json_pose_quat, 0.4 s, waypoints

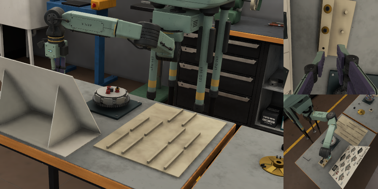R 734 -247 113, -1 0 -100, -99 -13 1, 22. Base. Camera 1826 771 655, -80 -45 -38, -51 86 5
{"arm": {"position": [0.734, -0.247, 0.113], "rotation": [0.003, 0.753, -0.658, -0.005], "gripper": 0.022}, "base": [0.000, 0.000, 0.000]}

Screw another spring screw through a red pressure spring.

{"arm": {"position": [0.752, -0.281, 0.077], "rotation": [-0.001, 0.864, -0.503, 0.000]}}
